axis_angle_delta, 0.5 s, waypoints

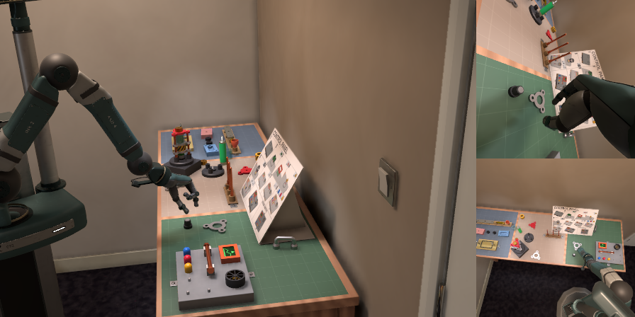R 181 526 106, 36 18 -92, -21 97 11, 17, tips 15 24 124, 15 70 125, 6 43 74. Base. Camera 1480 -304 867, -73 58 -36, 64 77 -4

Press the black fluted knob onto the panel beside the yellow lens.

position: -5.1 1.8 -1.2; rotation: -0.09 -0.55 0.83 19.7; thumb: 0.1 -0.1 0.0; index: 0.0 0.0 0.0; middle: 0.0 0.0 0.0
base: 0.0 0.0 0.0
